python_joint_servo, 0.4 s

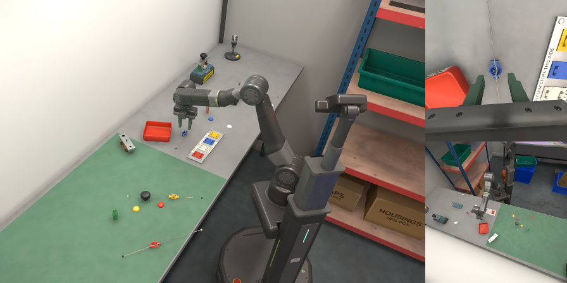R joints -56 39 66 0 75 86, 436 432 57, 0 0 -100, -50 -87 0, 40. Torso joints 397. Base. Camera -987 702 1228, 72 -22 -66, -22 -97 8
arm.servo_j([-0.970, 0.682, 1.150, -0.003, 1.309, 1.492])
arm.gripper.move(0.040)
torso.move(0.397)
base.move(0.000, 0.000, 0.000)

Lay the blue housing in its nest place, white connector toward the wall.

arm.servo_j([-0.970, 0.690, 1.163, -0.003, 1.287, 1.492])
